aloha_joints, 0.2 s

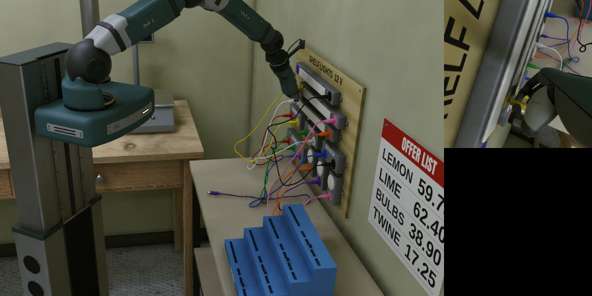R joints -60 55 71 27 138, 425 654 323, 3 86 -50, 34 -48 -81, 0, tips 16 35 106, 19 55 108, 7 45 63. Torso joints 901. Base. Camera 879 -1002 854, -37 83 -41, 91 41 2
[-1.045, 0.955, 1.232, 0.475, 2.401, 0.00, 0.016, 0.035, 0.106, 0.019, 0.055, 0.108, 0.007, 0.045, 0.063, 0.901, 0.000, 0.000, 0.000]

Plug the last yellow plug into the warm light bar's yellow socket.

[-1.041, 0.964, 1.206, 0.489, 2.400, 0.00, 0.021, 0.058, 0.091, 0.025, 0.032, 0.088, 0.007, 0.045, 0.063, 0.901, 0.000, 0.000, 0.000]
